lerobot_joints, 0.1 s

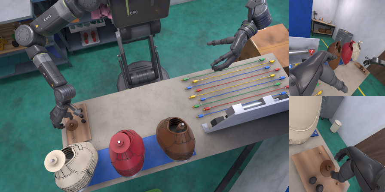R joints 20 72 -40 100 30 -72 94, 407 -521 72, 1 0 -100, 50 -86 0, 40, tips 15 20 124, 24 75 125, 6 74 125, -10 40 66, -22 39 59. L joints 32 81 -26 116 130 -44 17, 391 216 379, -19 -83 -53, -96 26 -7, 96, tips 16 12 123, 21 -102 125, 3 -106 126, -13 -107 122, -27 -102 104. Torso joints 341. Base. Camera 745 -155 993, -37 8 -92, 26 97 -2
{"right_j1.pos": 19.9, "right_j2.pos": 71.6, "right_j3.pos": -40.4, "right_j4.pos": 99.8, "right_j5.pos": 29.7, "right_j6.pos": -72.3, "right_j7.pos": 93.6, "right_grip.pos": 42, "right_thumb_x.pos": 15.3, "right_thumb_y.pos": 19.6, "right_thumb_z.pos": 123.9, "right_index_x.pos": 23.5, "right_index_y.pos": 74.7, "right_index_z.pos": 125.1, "right_middle_x.pos": 6.4, "right_middle_y.pos": 74.4, "right_middle_z.pos": 125.1, "right_ring_x.pos": -9.8, "right_ring_y.pos": 39.9, "right_ring_z.pos": 66.2, "right_little_x.pos": -21.6, "right_little_y.pos": 38.8, "right_little_z.pos": 59.5, "left_j1.pos": 32.2, "left_j2.pos": 80.7, "left_j3.pos": -25.9, "left_j4.pos": 115.9, "left_j5.pos": 130.3, "left_j6.pos": -44.5, "left_j7.pos": 17.1, "left_grip.pos": 100, "left_thumb_x.pos": 15.6, "left_thumb_y.pos": 12.2, "left_thumb_z.pos": 123.0, "left_index_x.pos": 20.7, "left_index_y.pos": -101.7, "left_index_z.pos": 125.5, "left_middle_x.pos": 3.4, "left_middle_y.pos": -105.9, "left_middle_z.pos": 125.8, "left_ring_x.pos": -13.1, "left_ring_y.pos": -107.1, "left_ring_z.pos": 121.8, "left_little_x.pos": -27.4, "left_little_y.pos": -101.5, "left_little_z.pos": 103.7, "t1.pos": 340.5, "forward.pos": 0.0, "left.pos": 0.0, "turn_left.pos": 0.0}

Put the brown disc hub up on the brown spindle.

{"right_j1.pos": 20.2, "right_j2.pos": 71.3, "right_j3.pos": -40.4, "right_j4.pos": 99.7, "right_j5.pos": 29.7, "right_j6.pos": -72.5, "right_j7.pos": 93.4, "right_grip.pos": 41, "right_thumb_x.pos": 15.4, "right_thumb_y.pos": 20.2, "right_thumb_z.pos": 123.9, "right_index_x.pos": 23.6, "right_index_y.pos": 74.1, "right_index_z.pos": 125.1, "right_middle_x.pos": 6.4, "right_middle_y.pos": 74.2, "right_middle_z.pos": 125.0, "right_ring_x.pos": -9.9, "right_ring_y.pos": 39.9, "right_ring_z.pos": 66.3, "right_little_x.pos": -21.2, "right_little_y.pos": 38.9, "right_little_z.pos": 58.9, "left_j1.pos": 32.2, "left_j2.pos": 80.7, "left_j3.pos": -25.9, "left_j4.pos": 115.9, "left_j5.pos": 130.3, "left_j6.pos": -44.5, "left_j7.pos": 17.1, "left_grip.pos": 100, "left_thumb_x.pos": 15.2, "left_thumb_y.pos": 11.6, "left_thumb_z.pos": 123.4, "left_index_x.pos": 21.0, "left_index_y.pos": -104.9, "left_index_z.pos": 124.8, "left_middle_x.pos": 3.4, "left_middle_y.pos": -106.1, "left_middle_z.pos": 125.8, "left_ring_x.pos": -12.9, "left_ring_y.pos": -106.3, "left_ring_z.pos": 121.8, "left_little_x.pos": -28.0, "left_little_y.pos": -104.3, "left_little_z.pos": 101.9, "t1.pos": 340.5, "forward.pos": 0.0, "left.pos": 0.0, "turn_left.pos": 0.0}
